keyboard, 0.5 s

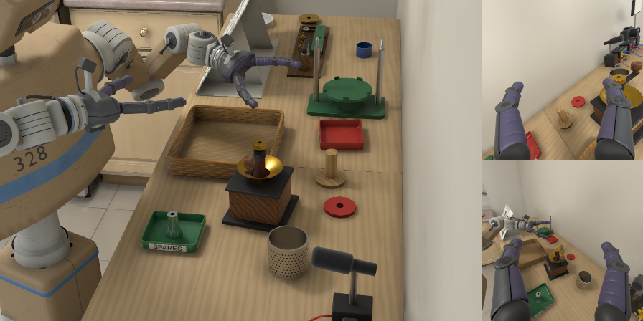R -178 614 1198, 73 12 68, 69 -5 -72, 126, tips 0 -74 146, 0 74 147. L 48 775 1533, 72 7 -69, -68 30 -67, 126, tips 0 75 146, 0 -74 147. Base. Camera 1025, -2 54 84, 100 3 0

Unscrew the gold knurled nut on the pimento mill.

R> a2 s1 L> a2 r1 s1 B 2 7 -0.8
